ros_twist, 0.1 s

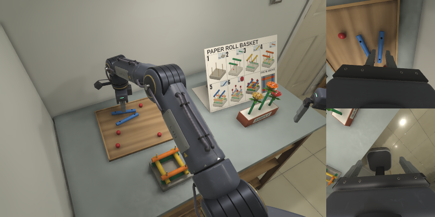R 441 -58 1049, 0 0 -100, 0 -100 0, 110. L 462 658 872, 0 0 -100, 87 48 0, 29. Base. Camera -128 320 1557, 67 17 -72, 28 -96 4

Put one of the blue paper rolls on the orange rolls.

right_twist: {linear: {x: 0.000, y: 0.000, z: 0.000}, angular: {x: 0.00, y: 0.00, z: 0.00}}
right_gripper: {position: 0.110}
left_twist: {linear: {x: 0.001, y: 0.001, z: -0.079}, angular: {x: 0.00, y: 0.00, z: 0.00}}
left_gripper: {position: 0.029}
cmd_vel: {linear: {x: 0.000, y: 0.000}, angular: {z: 0.00}}
